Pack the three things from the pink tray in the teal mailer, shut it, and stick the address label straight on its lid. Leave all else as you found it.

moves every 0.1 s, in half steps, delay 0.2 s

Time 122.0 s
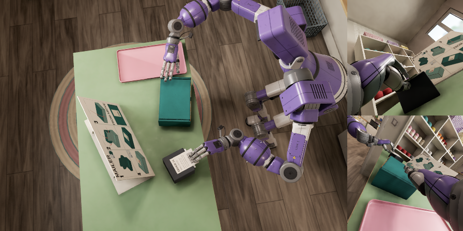C569 R487895465492593465480464409028t556604574i527644597m504650606r483645597e556851541 L513890350420541456536591520014t515468625i521439626m504439625r487438622e623887332

Lt500494500i500506500m500505500r500505500
Lt500494500i500507500m500505500r500505500
Lt500494500i500507500m500505500r500505500
Lt500494499i500506499m500505500r500505500
Li500502499m500505500r500505500
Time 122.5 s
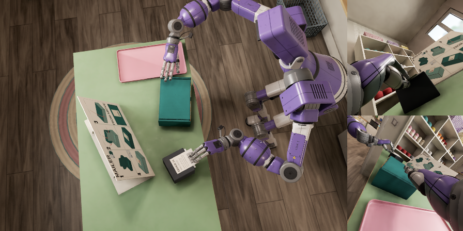C569 R487895465492593465480464409028t556604574i527644597m504650606r483645597e556851541 L513890350420541456536591520002t515461625i521445627m504444625r487444622e623887332

Lt500495498i500506498m500501499r500508500
Lt500491497i499508497m500501498
L500498500r501502499
L500486500t501490497r501504498
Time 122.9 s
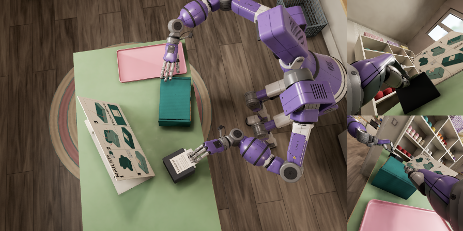C569 R487895465492593465480464409028t556604574i527644597m504650606r483645597e556851541 L513890350420540456536591519000t515461625i521447626m504446625r486449623e623886332

L500470500
L500458500i500506498r501503499e494480490
L500454500r501502499e494478490
L500452500e494480490
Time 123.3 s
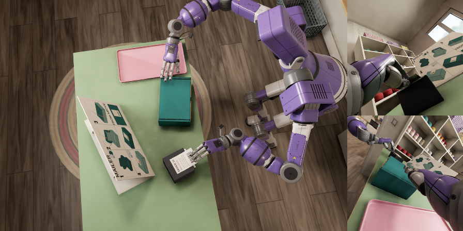C569 R487895465492593465480464409028t556604574i527644597m504650606r483645597e556851541 L513885350420541456536591520000t515459624i521448626m504446625r487452621e622884331

L500450500e492482492
L500438500e490478490
R500500500 L500428506t501493498m500503499e486478492
L494448536500504500500e472500506
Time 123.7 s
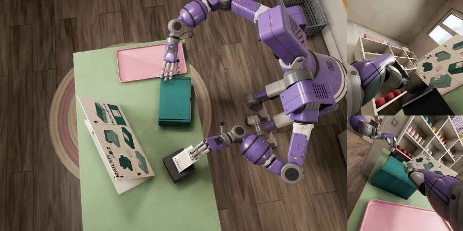C569 R487895465492593465480464409028t556604574i527644597m504650606r483645597e556851541 L513874350420541456536591520000t515459624i521448626m504445625r488452621e621880329

L487472566500508500500e460524522
L483494584500514500500e456536532
L483500592500518502500e458536534
L483504592500520500500e460532534
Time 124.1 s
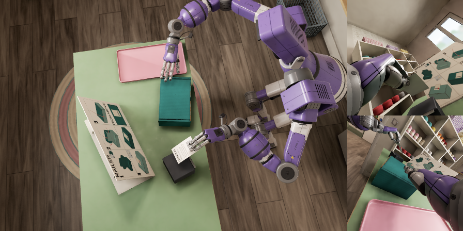C569 R487895465492593465480464409028t556604574i527644597m504650606r483645597e556851541 L512866359418541459537591518000t515459624i521448626m504446625r488452621e616881330

L483504590500522500500e464526534
L483504590500522500500e466524534
L483506592500524500500e466522534
L483508594500524500500e464520536
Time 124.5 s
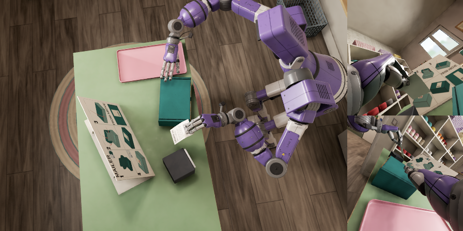C569 R487895465492593465480464409028t556604574i527644597m504650606r483645597e556851541 L507867382413541473539591512000t515459624i521448626m504446625r488453621e605889339

L483506590500522500500e466516536
L481504592502522500500e464516540
L481506590502522500500e464514542
L479506588500520500500e462514544
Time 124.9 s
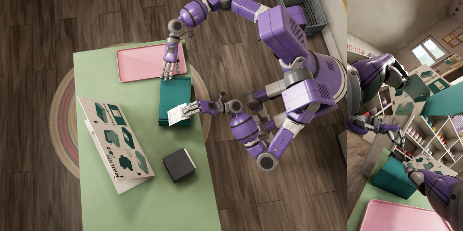C569 R487895465492593465480464409028t556604574i527644597m504650606r483645597e556851541 L504868400410541486540591506000t515459624i521448626m504446625r488453621e599893346

L479504580500516500500e464512544
L484506564500510500500e470510540
L490504546e480506530
L494502524500502500500e490504516
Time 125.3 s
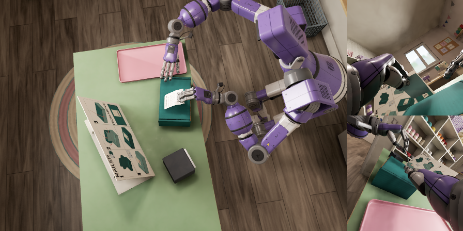C569 R487895465492593465480464409028t556604574i527644597m504650606r483645597e556851541 L500869418409541498541591501000t515459624i521448626m504446625r488453621e591896355

hold
hold
hold
L502516500500498500500i499505499m501503499r500499500
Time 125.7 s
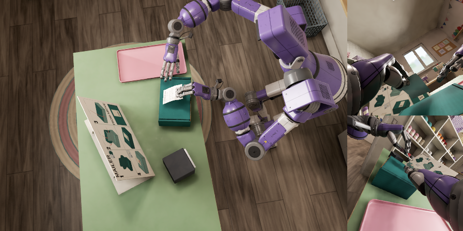C569 R487895465492593465480464409028t556604574i527644597m504650606r483645597e556851541 L499870422409541499541591500000t515459624i521448626m504446625r488453621e588896360

R500500496 L504530500500496500500
R506502480 L508538502
R512502458 L510536500500498500500
R518504436500502500500e486490484 L514536500
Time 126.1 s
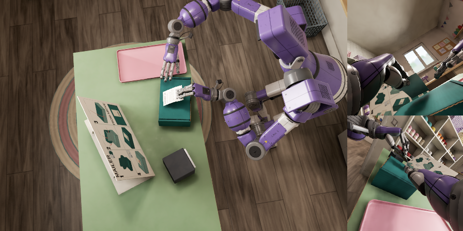C569 R488895463492593465480464409028t556604574i527644597m504650606r483645597e556851540 L499875423409541497541591501000t515459625i521448626m505447625r488452621e590899361

R523506424e484486480 L516534498
R521518434500502500500 L516532498
R514532452500502500500 L512528500e514506496
R506536474 L506516500e504500496
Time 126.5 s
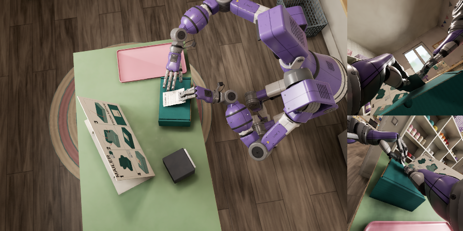C569 R492897449492593465479464409028t556604574i527644597m504650606r483645597e553850536 L503882422409541497541591501000t515459625i521448626m505447625r488452621e595902360

R502536488 L502506500
R500530496
R500530496m500502497
R500526496i500498502
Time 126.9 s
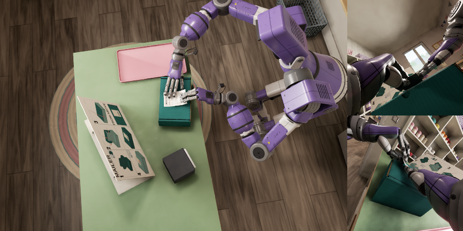C569 R492903445491593464478463410030t556604574i527645596m505653603r483645597e552852534 L503884422409541497541591501000t515459625i521448626m505447625r488452621e596902360

R502520498r499500500
Ri500496504m499496503r499500501
Rm499498501
Ri500496505m500496503r500498502 Lt501494498i500503499m500501499
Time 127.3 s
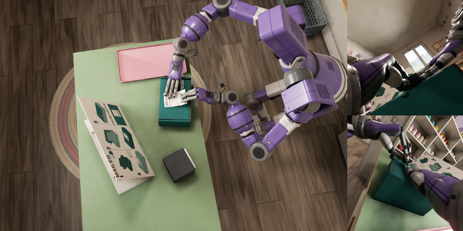C569 R492905445490592462479461411032t556604574i527646593m505655600r482647595e552855534 L503884422409541497541591501000t515460625i521448626m505447625r488452621e596902360

Ri500495506m500498500r500498503 L500498500t500498500i500501500
Ri500494507m500495503r500497503 L500496500t500501500i500499500m500499500
Ri500495506m499497501r500497504 L500494500i500498500m500498500r500498500
Rm499496503 L500492498t500501499i500497500m500497500r500497500
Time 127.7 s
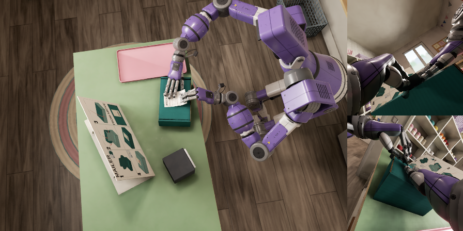C569 R492905445490592462479461411032t556604574i527646593m504655599r482647595e552855534 L503884422409541497541591501000t515462626i521448626m505447624r488452621e595902360

Lt500500499i500496500m500497500r500496500
Ri501494507m500497502r500496505 L502496500t500503499i500493500m500494501r500492500
Rr500495505 L502498500t500504499i500492500m500493501r500492500
Ri501494508m500497503 Lt499503498m500496501r500492501
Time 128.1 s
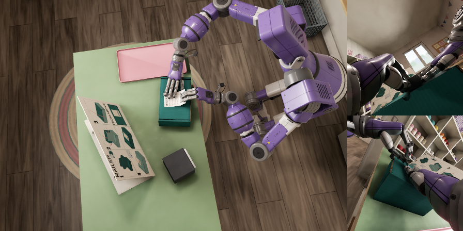C569 R492905445490592462479461411032t556604574i527646593m504654598r482647595e552855534 L503883422409541497541591501006t515466625i521445626m505444624r488448621e595902360

Ri500493508m500498504 Li500497500
Ri500492508
Ri500494507m500497505r500495506 L502500500t500500499i500497500m499497500r500496500
Ri500492508 L502502500t500499499
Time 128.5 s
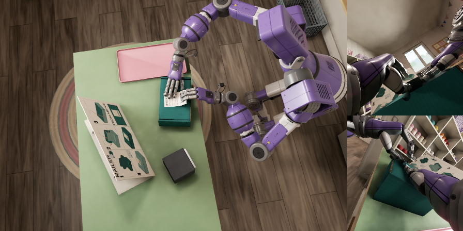C569 R492905445490592462479461411031t556604574i527645595m504654599r482646596e552855534 L503883422409541497541591501019t515472624i521438626m505439625r488439622e595902360

Rr501495506
Ri500492508m500496505 L500500500m500499500
Rm500496505r501495506 L500498500t500497499
Ri500493508m500496505
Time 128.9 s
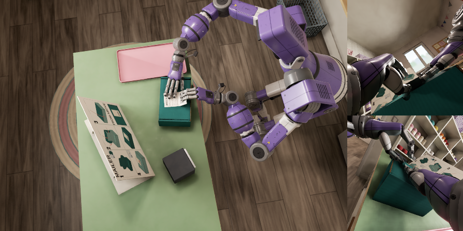C569 R492905444490592462479461411030t556604574i527644596m504654600r482646597e552855534 L503883422409541497541591501023t515473624i521435626m504436625r488436622e595902360

Rm500496505 Lt500497500
Rm500496506r500496504 Lt500497500
Ri499492508 Lt500497500
Rr500496504 L504498500t500497500
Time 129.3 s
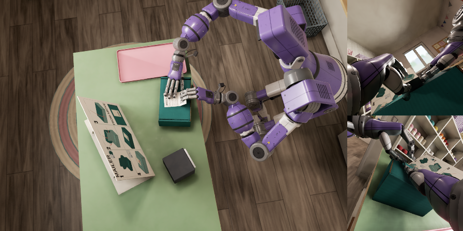C569 R492905444490592462479460411030t556604574i527644597m504654601r482645597e552855534 L503883422409541497541591501021t515472624i521435626m504436625r488436622e595902360

Rm500496505r500495505 L514494500
L526492498
L538492498
Ri497493507 L550492496t499494499
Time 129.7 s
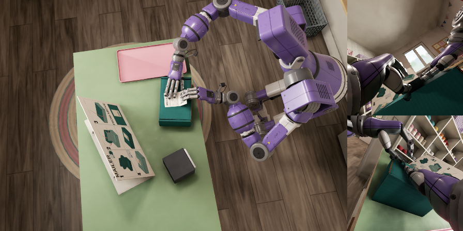C569 R493904444490592461480460411030t556604574i529643597m506654602r484645598e552855534 L506882422409541497541591501024t516474625i521435626m504436625r488436622e596902359

L562492492e532502478
Rm498497503 L558500488t500499500e532500476
Ri497494506m498496504r499496504 L546504488t500502500e530500480
Rm498497503 L528504490
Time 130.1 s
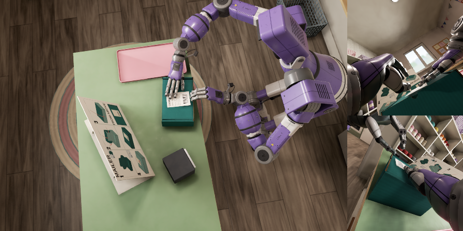C569 R493904444490592461480460411030t556604574i528642598m505654602r483644598e552855534 L516881421409541497541591501018t515469624i521435626m504436625r488436622e601903357

Ri496495506m498496504 L512502494
Rm498497502r499496504
Ri497495505m498497502
Ri497495505m498497502
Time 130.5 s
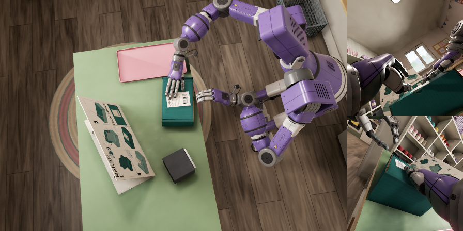C569 R493904444490592461480460411029t556604574i527643598m505653603r483644598e552855534 L522881419409541497541591501020t515471624i521435626m504436625r488436622e606903354

Rm498498501
Rm498499500
Ri498496504m498500498 L496502500
Rm498500497 L494502500
Rm498500498r499496505
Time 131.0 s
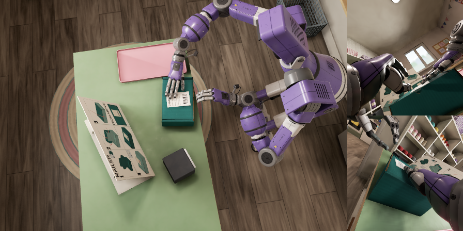C569 R493904444490592461480460411030t556604574i526643598m504654602r482644598e552855534 L521881419409541497541591501020t515471624i521435626m504436625r488436622e606903354

Rm498501496
Rm499502496r499495506
Rm500502496 L500504500
Rm502500502r499495506 L504520494500504496500
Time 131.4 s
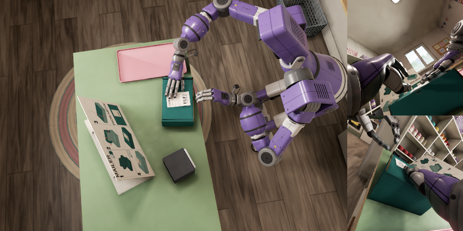C569 R493905444490592462480461410031t556604574i527644596m502656597r482646596e552855534 L521881420409541497541591501020t515471624i521435626m504436625r488436622e605903354

Rm502500502 L510540488500510492500
Rm501499503r499494506 L514560480500516486500
Ri498494507m500497505r499494507 L516574478500520484500e542468444
Rm500497504 L506566480500518486500e528468454
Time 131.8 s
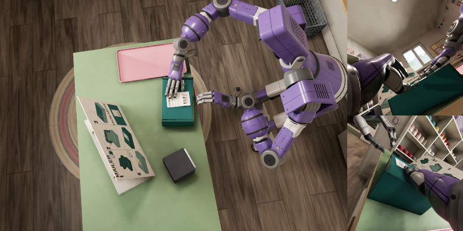C569 R493905444490592462480461410032t556604574i527644596m504656598r482646596e552855534 L523889418411546503546589498020t515471624i521435626m504436625r488436622e611901348

R498514502i498493507r499495505 L490552484500514488500
R508514496508500496500m500499501r500494506 L476528492500508492500
R522514492508498496500m500498503r499495505 L470510496
R534514490m501497503r501494505 L480502500
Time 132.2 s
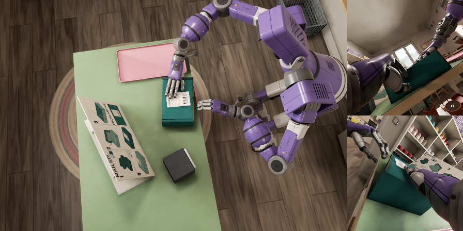C569 R493905444490592462480460410031t556604574i527644597m504655600r482645597e552855534 L523900415416553511552585493020t515471624i521435626m504436625r488436622e615897342

R538514490508496496500i501494507
R542516494i502494507m501497503r503495505
R540516498r504496505
R542516500e504480510 Lm500497501
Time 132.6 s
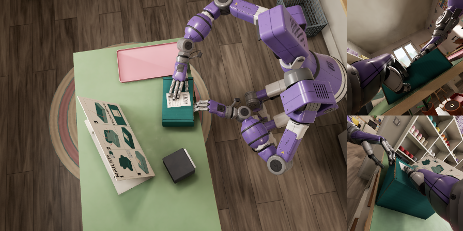C569 R499904442490592462479461410030t556604574i522643597m504654601r480644597e553854536 L520900415416553512552585493020t515471624i521435626m504437625r488436622e613896342

R542516500i503494506r504495506e506478512
R542514500i504495506m502497503e504480508 Lm500497501
R540514500506498496500i505495505m502497504r504495506 Lm500496501
R538516500i505495505
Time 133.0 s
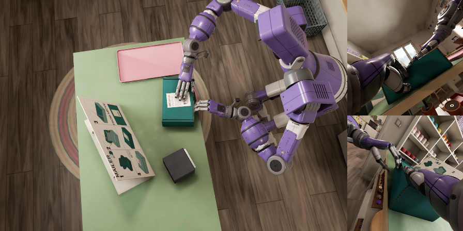C569 R508905442491592462479461410030t556604574i523643598m504654601r482645597e556851540 L520900415416553512552585493020t515471624i521435626m504437625r488436622e613897342

R536514500508498498500i505494506 Lm500496502
R524514500i505495505m501497503 Lm500496502
Rm501496504
R506514502i504496504m501497503 Lm500495502
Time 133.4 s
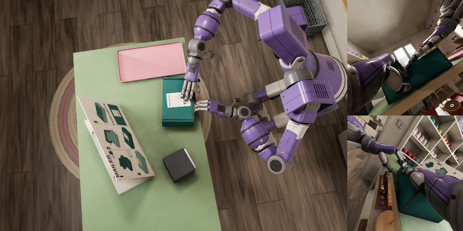C569 R513905442490592462478461411030t556604574i526642598m504654601r483645598e557848542 L520900415416553512552585493020t515471624i521435626m504437625r488436622e613896342

Ri504496503r502495505
R504514502m501496504 L494502500
R492514502i502497503 L484502500
R480514502i501496505r501495505 L470502500m500494502
R472514502 L462502500
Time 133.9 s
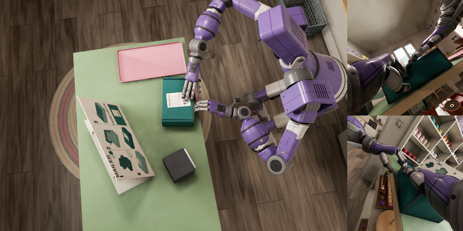C569 R513905442490592463478461410029t556604574i529642598m504654601r483645598e557848542 L520900415416553512552585493020t515471624i521435626m504437625r488436622e613897343

R474514500i500497503m501496505 L466500500m500495501
R484514500 L480498500
Ri499498502
R500514500506498496500
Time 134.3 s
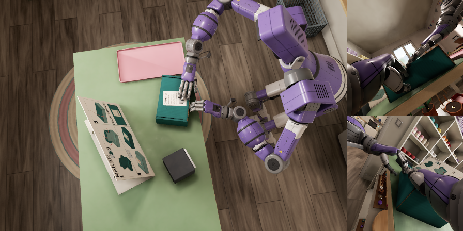C569 R508905442490592462479461410029t556604574i529642598m504653602r484644598e556850541 L514900415416553512553585493021t515471624i521436626m504435626r488436622e610897344

Rm502496504r499496505
Ri498498502 Li500500499
L500502500t500502500i500498499m500494501r500497500
R500500502m502496505r499496504 L512502492t500508500i500492500m500487500r500492500
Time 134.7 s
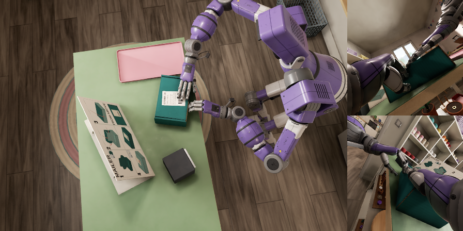C569 R508905442490592462479461411029t556604574i528643598m504654602r484645598e556851540 L514900415416553512553585493020t515471624i521436626m504435625r488436622e609897344

R500484502 L528498480t500513500i500487501m500485500r500490500e522482474
R502466506506502498500i498498502r498496503 L528482458504504498500t500513500i500487500m500486499r500489500e528458452
R506450514504506498500i500502499r499499501e506448510 L516464438508508494500i500492500m500495500r500491500
R510446534504514500500i500503498m499502497r500503497e522438526 L503448424512514490500m500500499
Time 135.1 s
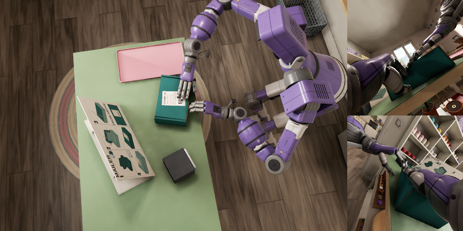C569 R508903442491592463479462410028t556604574i527641599m505652604r483642600e556850541 L516900413416553512553585493037t515478624i521428625m504424626r488429622e612895342

R516450550502522500500m499503496r500504496 L491440420516516488500m500503500
R522454558500526498500i500501498m499503496 L479440420518518488500m500502500
R522452560500528498500i500502498m499502498 L471436418520520486500
R522454558500528498500e562470546 L469438418520520486500
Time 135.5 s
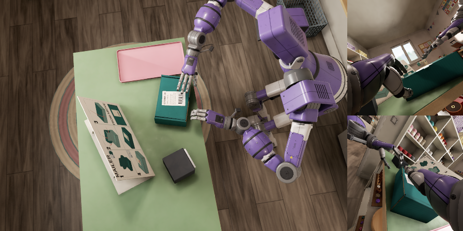C569 R510892450487593466468464413029t556604574i526644597m505652603r482644598e564835549 L517889396422557526558581496051t515486624i521421625m504420625r488420622e620874326

R522456554500526500500i500501498e564504548 L471442422518518488500
R518462548500524500500i501502498e556520540 L473446426516514490500
R514470540502520500500e544524530 L476454438512512492500
R510478530502514498500i500501498e532520520 L482466452508508494500
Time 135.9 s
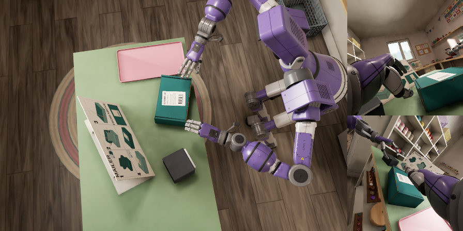C569 R515882463480593469451463421030t556604574i526643598m504653602r482645598e577834559 L511876380433559544565576498051t515486624i521421625m504421625r488420622e624862321

R506484522500508498500i500502498 L488478468506504496500
R504492512500504500500 L494490484
Ri500501498
Ri500502498
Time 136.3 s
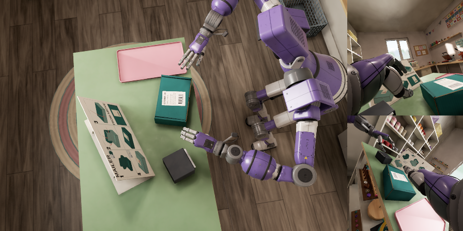C569 R516878469478593471444464426030t556604574i527643598m504653602r482645598e582837562 L508869371438559552568573499051t515486624i521421625m504421625r488420622e624858321

hold
Ri500501498
Ri500502498
hold
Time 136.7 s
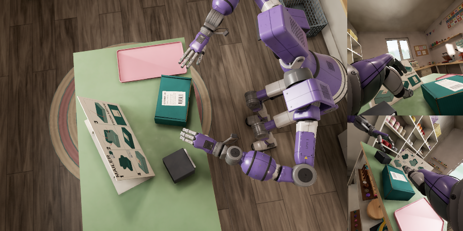C569 R517878469478593471444464426030t556604574i527644597m504653602r482645598e582837562 L508869371437559551568573499051t515486624i521421625m504421625r488420622e624858321

Ri500501498 L502500502
Ri500502498
hold
Ri500501498
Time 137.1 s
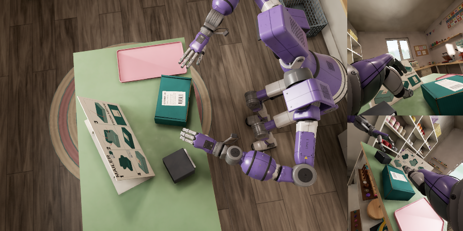C569 R517878469478593471444464426029t556604574i526643598m504653602r482645598e582837562 L508869371437559551568573499051t515486624i521421625m504421625r488420622e624858321

Ri501502498
hold
Ri500501498
Ri500502498
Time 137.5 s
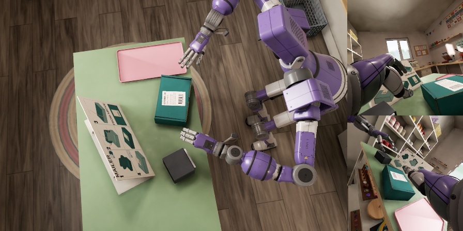C569 R517878469478593471444464426030t556604574i527643598m504653602r482645598e582837562 L508869371437559551568573499051t515486624i521421625m504421625r488420622e624858321

hold
Ri500501498
Ri500502498
hold
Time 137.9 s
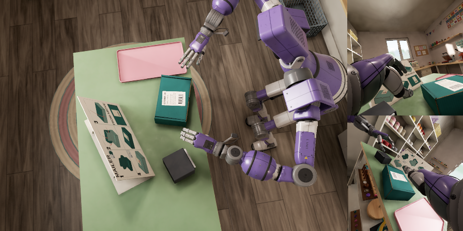C569 R517878469478593471444464426030t556604574i527644597m504653602r482645598e582837562 L508869371437559551568573499051t515486624i521421625m504421625r488420622e624858321

Ri500501498
Ri500502498
hold
Ri500501498
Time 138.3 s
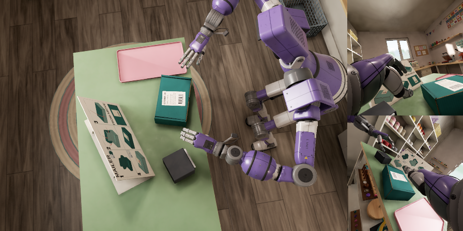C569 R517878469478593471444464426030t556604574i527643597m504653602r482645598e582837562 L508869371437559551568573499051t515486624i521421625m504421625r488420622e624858321

Ri500502498
hold
Ri500501498
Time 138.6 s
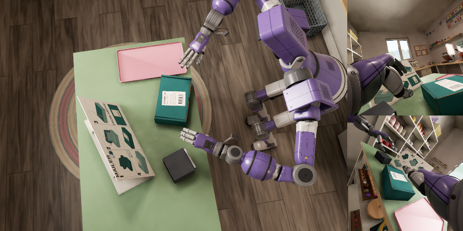C569 R517878469478593471444464426029t556604574i526643598m504653602r482645598e582837562 L508869371437559551568573499051t515486624i521421625m504421625r488420622e624858321

Ri501502498
hold
Ri500501498
Ri500502498
hold
Ri500501498
Ri500502498
hold
Ri500501498
Ri500502498
hold
Ri500501498
Ri500502498
hold
Ri500501498
Ri501502498
done
